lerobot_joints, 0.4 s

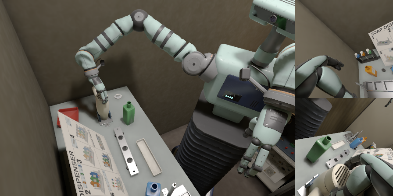R joints 30 118 -71 82 -34 80 40, 268 -591 161, 0 0 -100, 46 89 0, 52, tips 12 8 105, 18 72 105, 3 72 105. L joints 135 38 -90 88 127 -95 106, 467 -36 439, 0 0 -100, -100 0 0, 81, tips 13 10 103, 18 -89 104, 3 -89 105. Torso joints 305. Base. Camera 749 -174 767, -68 -25 -69, -43 90 9
{"right_j1.pos": 29.6, "right_j2.pos": 117.8, "right_j3.pos": -71.4, "right_j4.pos": 81.9, "right_j5.pos": -33.5, "right_j6.pos": 80.5, "right_j7.pos": 40.3, "right_grip.pos": 64, "right_thumb_x.pos": 12.0, "right_thumb_y.pos": 7.7, "right_thumb_z.pos": 104.7, "right_index_x.pos": 17.8, "right_index_y.pos": 72.3, "right_index_z.pos": 105.4, "right_middle_x.pos": 3.5, "right_middle_y.pos": 71.9, "right_middle_z.pos": 105.4, "left_j1.pos": 135.3, "left_j2.pos": 38.5, "left_j3.pos": -90.4, "left_j4.pos": 87.7, "left_j5.pos": 126.6, "left_j6.pos": -94.5, "left_j7.pos": 105.8, "left_grip.pos": 100, "left_thumb_x.pos": 12.7, "left_thumb_y.pos": 10.3, "left_thumb_z.pos": 103.3, "left_index_x.pos": 17.8, "left_index_y.pos": -89.0, "left_index_z.pos": 104.3, "left_middle_x.pos": 3.4, "left_middle_y.pos": -89.5, "left_middle_z.pos": 105.3, "t1.pos": 305.1, "forward.pos": 0.0, "left.pos": 0.0, "turn_left.pos": 0.0}

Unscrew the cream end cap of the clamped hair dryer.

{"right_j1.pos": 29.3, "right_j2.pos": 119.2, "right_j3.pos": -72.5, "right_j4.pos": 84.0, "right_j5.pos": -29.8, "right_j6.pos": 76.6, "right_j7.pos": 43.5, "right_grip.pos": 67, "right_thumb_x.pos": 11.9, "right_thumb_y.pos": 6.6, "right_thumb_z.pos": 104.7, "right_index_x.pos": 17.7, "right_index_y.pos": 74.4, "right_index_z.pos": 105.5, "right_middle_x.pos": 3.3, "right_middle_y.pos": 73.8, "right_middle_z.pos": 105.3, "left_j1.pos": 135.2, "left_j2.pos": 38.5, "left_j3.pos": -90.4, "left_j4.pos": 87.8, "left_j5.pos": 126.5, "left_j6.pos": -94.5, "left_j7.pos": 105.8, "left_grip.pos": 100, "left_thumb_x.pos": 12.7, "left_thumb_y.pos": 10.3, "left_thumb_z.pos": 103.3, "left_index_x.pos": 17.8, "left_index_y.pos": -89.0, "left_index_z.pos": 104.3, "left_middle_x.pos": 3.4, "left_middle_y.pos": -89.5, "left_middle_z.pos": 105.3, "t1.pos": 305.1, "forward.pos": -0.1, "left.pos": -0.1, "turn_left.pos": 0.0}
